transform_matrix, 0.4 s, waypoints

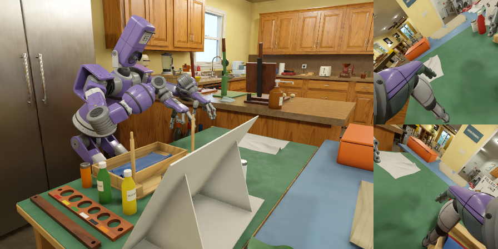R 564 -164 121, 8 0 -100, 100 -6 8, 96, tips 15 -11 123, 23 102 126, 6 106 125, -10 40 66. L 571 70 121, 8 0 -100, -100 6 -8, 96, tips 15 11 123, 23 -102 126, 7 -105 126, -10 -41 66. Base. Camera 1045 -1130 424, -41 87 -26, 90 43 1
right matrix: 0.058 0.995 0.080 0.564 0.998 -0.058 -0.001 -0.164 0.003 0.080 -0.997 0.121; gripper: 0.096; thumb: 0.015 -0.011 0.123; index: 0.023 0.102 0.126; middle: 0.006 0.106 0.125; ring: -0.010 0.040 0.066
left matrix: -0.058 -0.995 0.080 0.571 -0.998 0.058 0.002 0.070 -0.007 -0.080 -0.997 0.121; gripper: 0.096; thumb: 0.015 0.011 0.123; index: 0.023 -0.102 0.126; middle: 0.007 -0.105 0.126; ring: -0.010 -0.041 0.066
base: 0.000 0.000 0.000

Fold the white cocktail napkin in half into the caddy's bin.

right matrix: 0.108 0.994 0.034 0.589 0.994 -0.108 -0.002 -0.079 0.002 0.034 -0.999 0.113; thumb: 0.015 -0.012 0.122; index: 0.023 0.106 0.124
left matrix: -0.107 -0.994 0.029 0.605 -0.994 0.107 -0.004 0.147 0.001 -0.029 -1.000 0.112; thumb: 0.015 0.012 0.123; index: 0.023 -0.105 0.124; middle: 0.007 -0.106 0.125; ring: -0.010 -0.040 0.066
